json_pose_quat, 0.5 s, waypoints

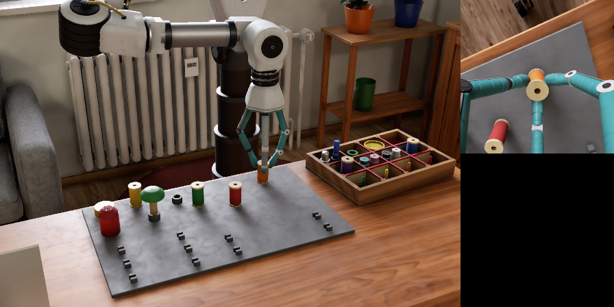R 428 -187 892, 0 0 -100, 87 50 0, 22, tips 0 -17 198, 15 8 199, -15 9 199. Base. Camera 1405 -830 1534, -77 44 -46, 50 87 -1
{"arm": {"position": [0.428, -0.187, 0.892], "rotation": [0.002, 0.500, 0.866, 0.000], "gripper": 0.022, "thumb": [0.000, -0.017, 0.198], "index": [0.015, 0.008, 0.199], "middle": [-0.015, 0.009, 0.199]}, "base": [0.000, 0.000, 0.000]}

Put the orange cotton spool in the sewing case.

{"arm": {"position": [0.449, -0.146, 0.947], "gripper": 0.008, "thumb": [0.000, -0.007, 0.195], "index": [0.000, 0.000, 0.193], "middle": [-0.003, 0.001, 0.195]}}
